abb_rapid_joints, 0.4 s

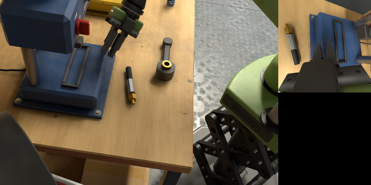R joints -20 52 21 75 -33 34 -97, 381 443 995, -17 69 -70, 53 67 52, 15. Torso joints 205. Camera -172 858 1689, 43 -45 -78, -62 -78 10
MoveAbsJ [-20.5,52.5,21.0,74.8,-32.6,34.5,-96.7], vmax, fine, tool0;
g_MoveTo 14.6;
Set_torso [205.4];

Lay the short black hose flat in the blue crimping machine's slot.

MoveAbsJ [-17.3,60.5,26.8,64.9,-36.1,54.2,-89.4], vmax, fine, tool0;
g_MoveTo 42.1;
